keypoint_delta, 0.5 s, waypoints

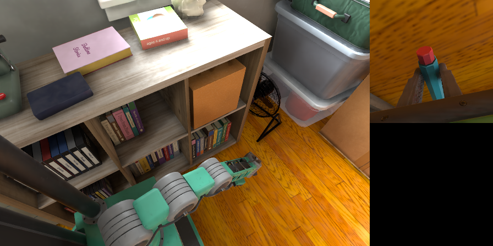R 171 1173 414, -38 92 -9, 22 0 -98, 29. Camera 1245, -4 81 59, 100 5 0

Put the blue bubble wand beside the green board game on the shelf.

R495360447567515505534515562
